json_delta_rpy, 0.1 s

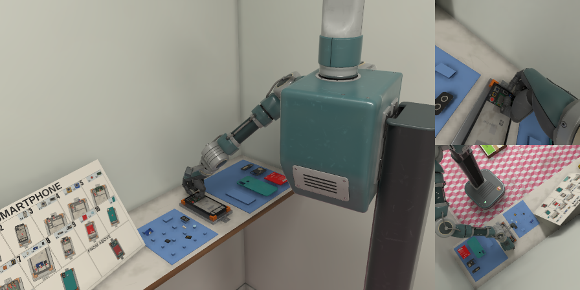R 610 -227 868, 0 0 -100, 98 -18 0, 7, tips 17 32 103, 18 64 108, 7 44 74, -10 40 66, -21 39 59. Base. Camera -190 711 1630, 54 -74 -41, -82 -57 -5

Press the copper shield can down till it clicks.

{"arm": {"grip": 0.11, "thumb": {"thumb_x": 0.8, "thumb_y": -0.8, "thumb_z": 1.3}}}
